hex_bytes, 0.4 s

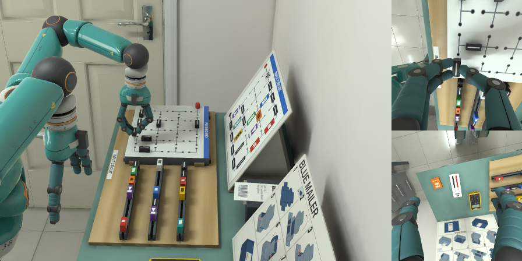R -230 626 809, 0 100 0, 16 0 99, 126, tips 0 -75 146, 12 74 147, -12 74 147. L -169 829 1371, -6 100 0, 100 6 -2, 8, tips 0 12 144, 12 -13 146, -12 -13 146. Base. Camera 931, 1 52 85, 100 -2 0

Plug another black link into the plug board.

8008008008008008000008008008008008008008008008007FF81B9388397F27E4FFF800800800800800800800800800800800800
